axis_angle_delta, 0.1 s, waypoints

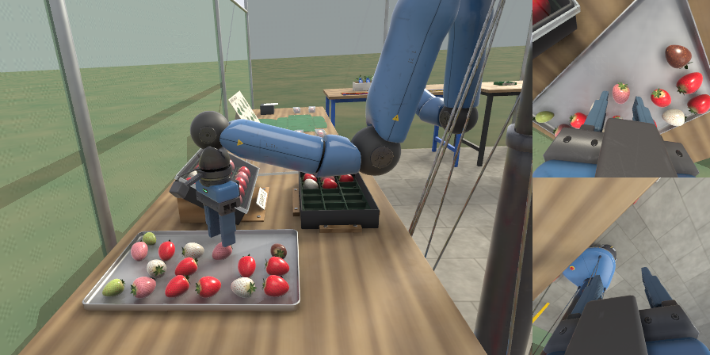R 308 -383 91, 0 0 -100, 1 -100 0, 71. L 414 442 59, 0 0 -100, -95 31 0, 45. Base. Camera -52 935 421, 54 -77 -34, -83 -55 -5

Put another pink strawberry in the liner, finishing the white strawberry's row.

right position: 0.0 0.0 0.1
left position: 0.0 -0.1 -2.0; rotation: 0.01 0.01 1.00 0.7
base: 0.0 0.0 0.0
